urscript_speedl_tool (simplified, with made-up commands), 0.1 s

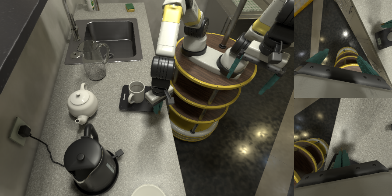R 65 656 414, 0 100 -1, -80 0 -60, 2. L 376 454 414, 0 100 0, -78 0 63, 110. Camera 757, 2 81 59, 100 -3 0

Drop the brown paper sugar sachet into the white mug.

right: speedl(in_tool([-0.117, 0.000, -0.194, 0.00, 0.00, 0.00]), a=5)
right: rq_move(254)
left: speedl(in_tool([0.000, 0.000, 0.000, 0.00, 0.00, 0.00]), a=5)
left: rq_move(0)
